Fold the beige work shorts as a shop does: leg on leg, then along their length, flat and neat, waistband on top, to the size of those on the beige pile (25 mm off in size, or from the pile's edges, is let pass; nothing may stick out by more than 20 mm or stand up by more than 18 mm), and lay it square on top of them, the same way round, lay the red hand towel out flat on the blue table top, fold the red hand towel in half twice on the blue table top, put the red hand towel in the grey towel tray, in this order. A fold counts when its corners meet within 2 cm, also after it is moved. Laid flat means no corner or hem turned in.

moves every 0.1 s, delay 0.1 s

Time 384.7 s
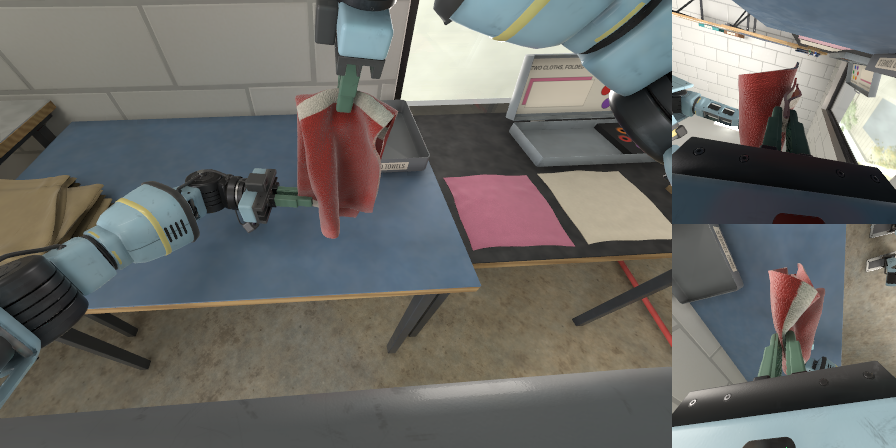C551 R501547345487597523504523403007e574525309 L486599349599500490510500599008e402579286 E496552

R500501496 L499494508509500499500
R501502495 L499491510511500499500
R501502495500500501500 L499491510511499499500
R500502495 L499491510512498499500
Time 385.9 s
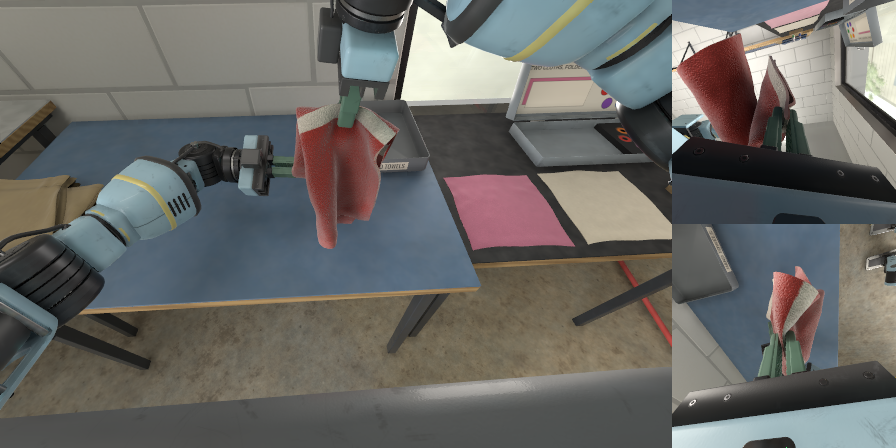C551 R501549339486596524503525403007e578527309 L485588360600500494505453588007e408575291 E496552

R500502496501500501500 L499486508515498500500
R500502496 L499486508516498500500
R501502496501501501500 L499485508516498499500
R501502496501501501500 L500485507516499499500
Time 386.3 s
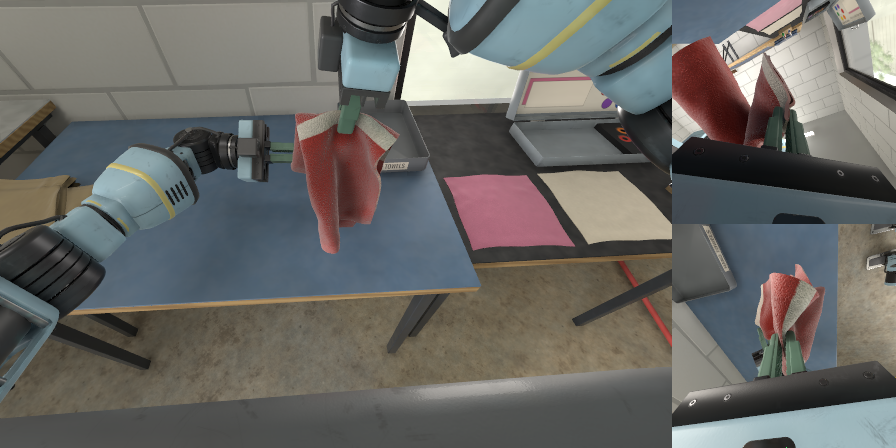C551 R501550337485596525503526403007e579528309 L485582364600501496503434575006e409572293 E496552

R500502496502500501500 L500483507516499500500
R500502496 L500482507517498500500
R500502496 L499483507517498499490
R500502496501501501500 L499482507517498499500
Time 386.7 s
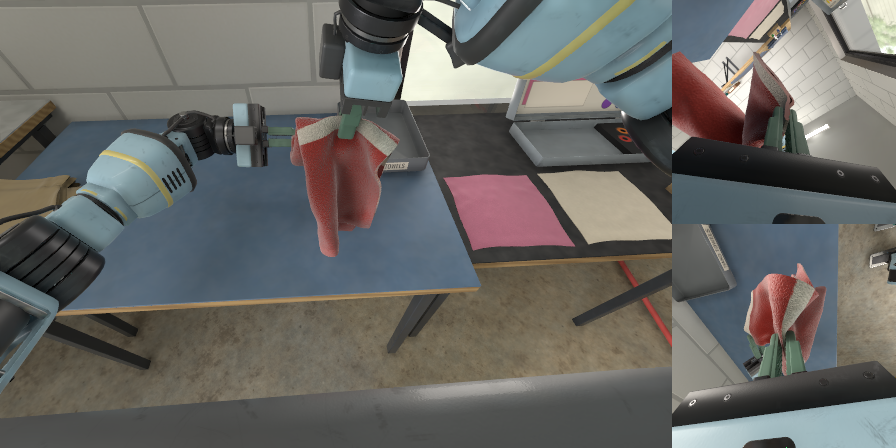C551 R502551335484595527503527404007e580529309 L485574368600501499501416554006e409569294 E496552

R501502496502501501500 L499481507517499500500
R501502497502500501500 L499481506517499500500
R500502498 L500480505517498500500
L500480505518498500500
